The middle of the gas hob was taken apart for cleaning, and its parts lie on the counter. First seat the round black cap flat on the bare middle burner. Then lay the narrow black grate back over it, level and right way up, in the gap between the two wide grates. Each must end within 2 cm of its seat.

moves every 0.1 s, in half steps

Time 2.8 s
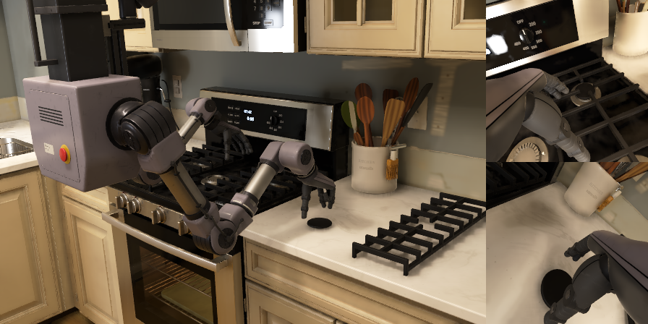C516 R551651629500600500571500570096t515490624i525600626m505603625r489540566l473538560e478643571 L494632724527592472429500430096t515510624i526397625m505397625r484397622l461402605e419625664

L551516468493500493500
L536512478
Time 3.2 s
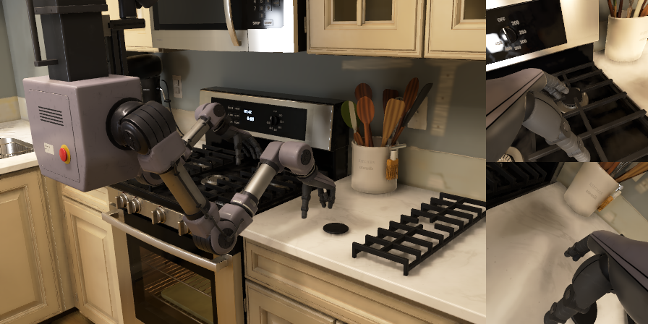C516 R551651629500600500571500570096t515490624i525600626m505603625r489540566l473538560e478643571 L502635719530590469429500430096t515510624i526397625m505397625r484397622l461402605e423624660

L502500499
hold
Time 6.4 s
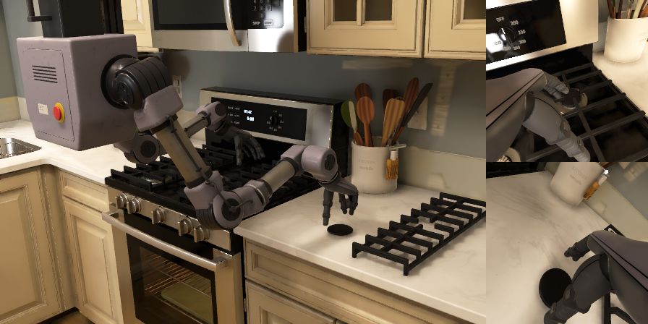C516 R565651613500600500571500571096t515490624i525600626m505603625r489540566l473538560e483619551 L502635719531590469429500430096t515510624i526397625m505397625r484397622l461402605e417605657

R514498484
hold
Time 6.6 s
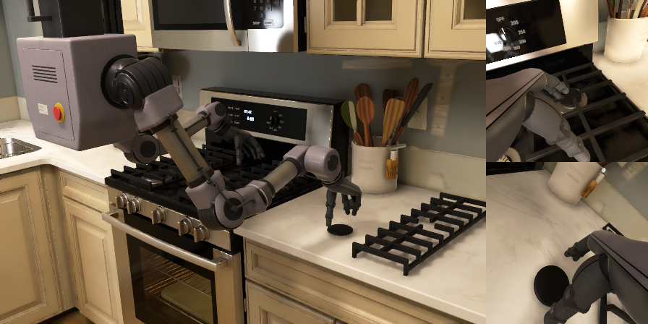C516 R566651612500600500571500571096t515490624i525600626m505603625r489540566l473538560e485618549 L502635719531590469429500430096t515510624i526397625m505397625r484397622l461402605e417605657

hold
hold
R500512500
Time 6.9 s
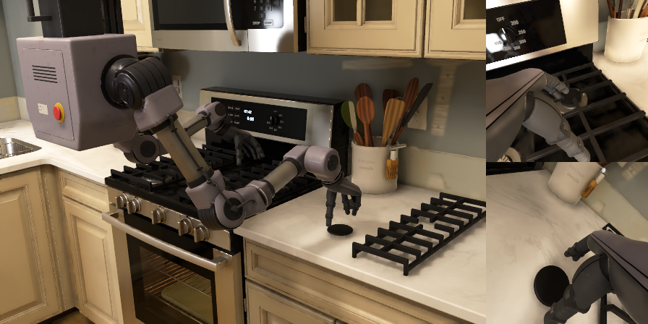C516 R566651612500600500571500571096t515490624i525600626m505603625r489540566l473538560e485618549 L502635719531590469429500430096t515510624i526397625m505397625r484397622l461402605e417605657

R502524499
R502534499
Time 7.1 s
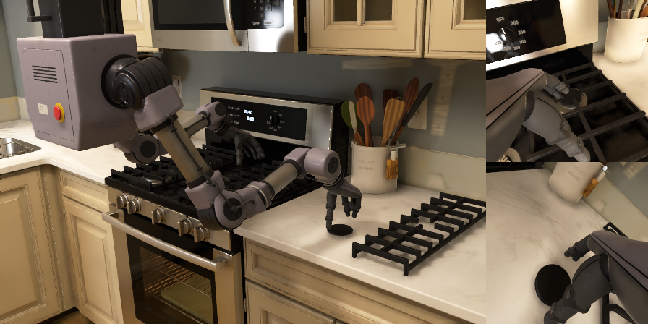C516 R566652612500600500571500571096t515490624i525600626m505603625r489540566l473538560e484618549 L502635719531590469429500430096t515510624i526397625m505397625r484397622l461402605e417605657

R502536499t500504501m500498500
R500534500i500499499m500496500
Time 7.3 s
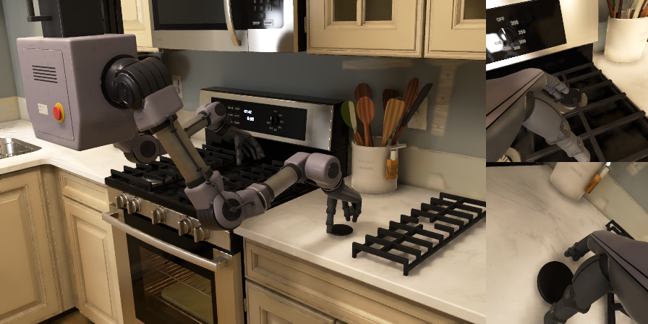C516 R567657612500600500571500571096t515491624i525600626m505603625r489540566l473538560e483618550 L502635719531590469429500430096t515510624i526397625m505397625r484397622l461402605e417605657

R498528501t500510502i500501500r500500499
R498514501t500501500i500503499m500499500r500501500
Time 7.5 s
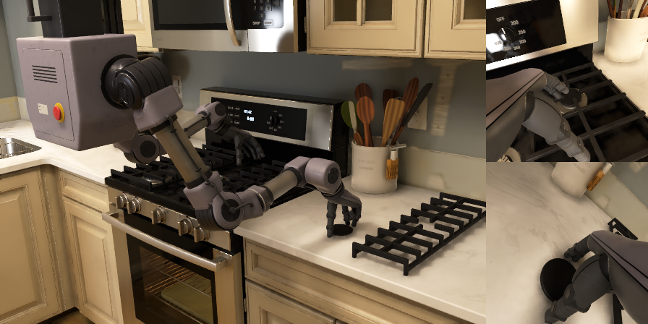C516 R567660612500600500571500571089t515495625i525597627m505600625r489540566l473538560e483619550 L502635719531590469429500430096t515510624i526397625m505397625r484397622l461402605e417605657

Ri500502498m500500501r500500501
Rt500502500i500502499m500498500r500501500
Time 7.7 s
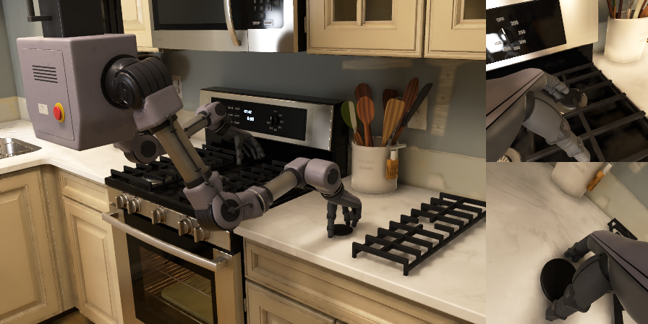C516 R567660612501600500571499571088t515496625i525599627m505599625r489540566l473538560e483619550 L502635719531590469429500430096t515510624i526397625m505397625r484397622l461402605e418605657

Rt500510501i500499500m500495500r500500497l500500497
Rt500516502i500498500m500491500
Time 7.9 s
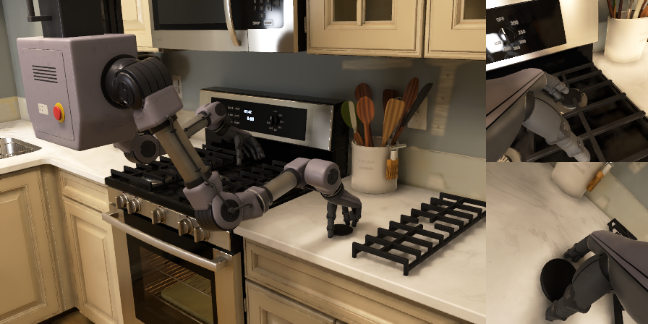C516 R567660612501600500571499571085t515498625i525597627m505599625r489541565l473538559e483619550 L502635719531590469429500430096t515510624i526397625m505397625r484397622l461402605e417605657

R499500498t501521501i500495501m500488500r500500497
R499496498t501520501i500495501m500489500r500500497l500500498
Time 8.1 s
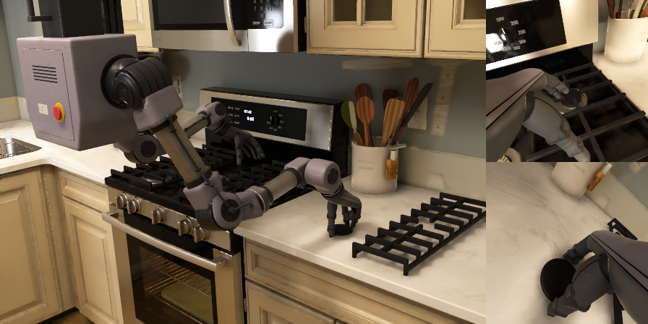C516 R567660612500600500571500571077t515501626i525594628m505593625r489540563l473538557e483619550 L502635719531590469429500430096t515510624i526397625m505397625r484397622l461402605e417605657

Rt501517500i500496500m500493500l500500498
R500498500t501514499i500495500m500493500r500500497l500500498
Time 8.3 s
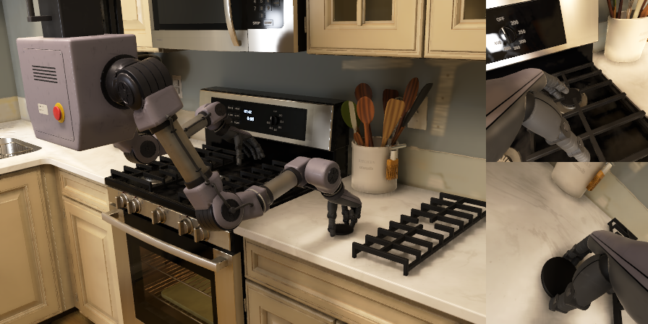C516 R567659612500600500571500571068t515508626i525592628m505590625r489541562l473538556e483619550 L502635719531590469429500430096t515510624i526397625m505397625r484397622l461402605e417605657

Ri500495500r500500497l500500498
Ri500495500l500501498
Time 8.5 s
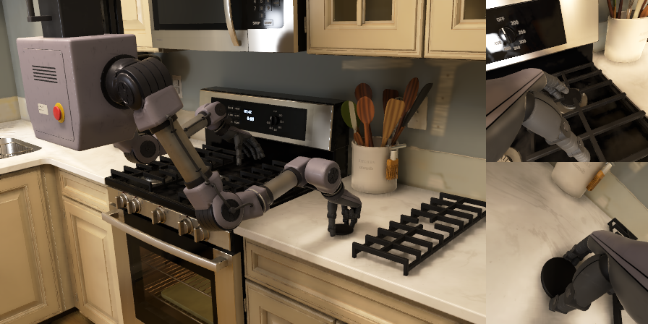C516 R567659612500600500571500571068t515507626i524591628m505589625r489541560l473538554e483619550 L502635719531590469429500430096t515510624i526397625m505397625r484397622l461402605e417605657

Rt501516499i500496499m500493499r500501497l500501498
Rl500501498
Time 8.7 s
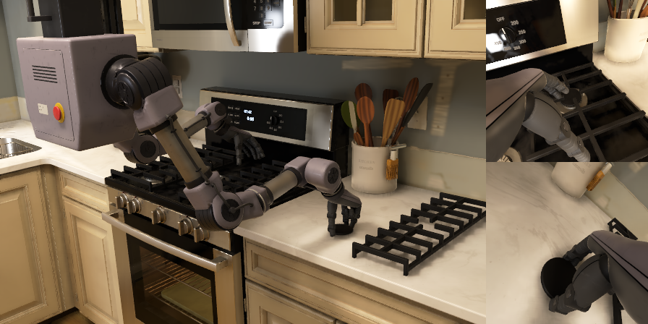C516 R567659612500600500571500571068t515507626i524591628m505589625r488541558l473539553e483619550 L502635719531590469429500430096t515510624i526397625m505397625r484397622l461402605e417605657

hold
Rt501516499i500493500m500490499r500501499l500501498
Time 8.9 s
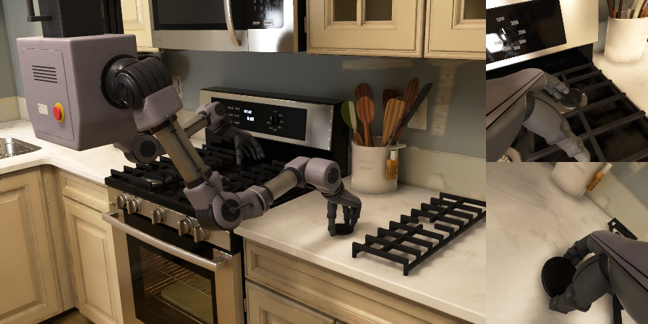C516 R567659612500600500571500571068t515508626i525592627m505590625r488542557l473539552e483619550 L502635719531590469429500430096t515510624i526397625m505397625r484397622l461402605e417605657

R501496502i500492500
R501486502
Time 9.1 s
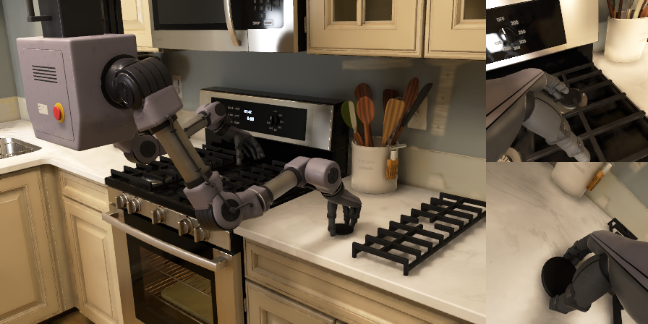C516 R567659612500600500571500571067t515508626i525592627m505590625r488542556l472540551e483619550 L502635719531590469429500430096t515510624i526397625m505397625r484397622l461402605e417605657

R499472503t500517498i500492500m500489499r500501499l500501500
R498458508
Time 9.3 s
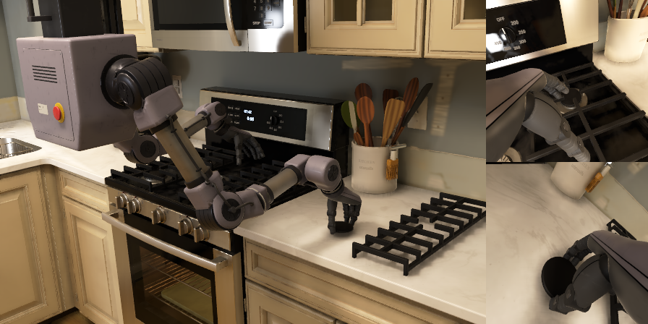C516 R567657612500600500571500571067t515508625i525591626m505589625r488543556l472540551e483618550 L502635719531590469429500430096t515510624i526397625m505397625r484397622l461402605e417605657

R497446521
R493440542t501519498i500491500m500488498
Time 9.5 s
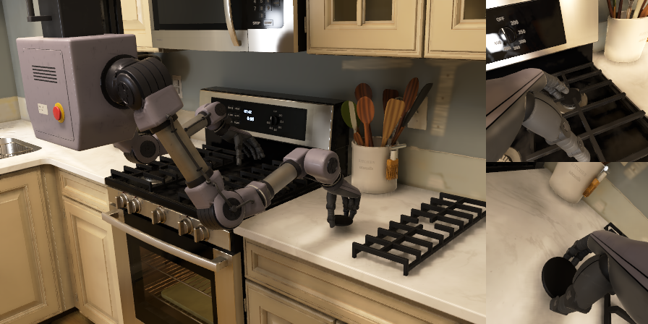C516 R566653613500600500571500571067t514508625i524591626m505589625r488543555l472540551e484618551 L502635719531590469429500430096t515510624i526397625m505397625r484397622l461402605e417605657

R490444563
R484460581
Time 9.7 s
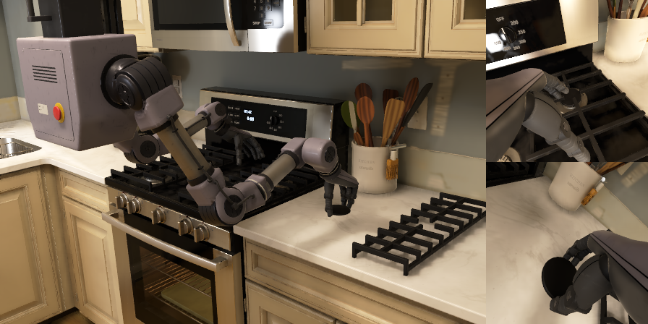C516 R565645620500600500571500571067t514507625i524590626m505588625r488543555l472540551e484617558 L502635719531590469429500430096t515510624i526397625m505397625r484397622l461402605e418605657

R482478589t502521498
R481488594
